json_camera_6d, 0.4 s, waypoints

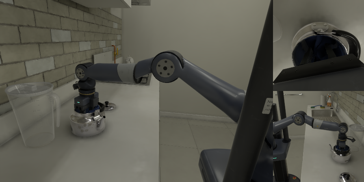R -224 129 736, -8 94 34, 37 -28 88, 45. Camera 410, 4 -95 -32
{"arm": {"position": [-0.224, 0.129, 0.736], "rotation": [-0.925, -0.199, 0.324, 0.371, -0.285, 0.884], "gripper": 0.045}}

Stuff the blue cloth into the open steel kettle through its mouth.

{"arm": {"position": [-0.223, 0.109, 0.729], "rotation": [-0.924, -0.200, 0.324, 0.372, -0.285, 0.884], "gripper": 0.045}}
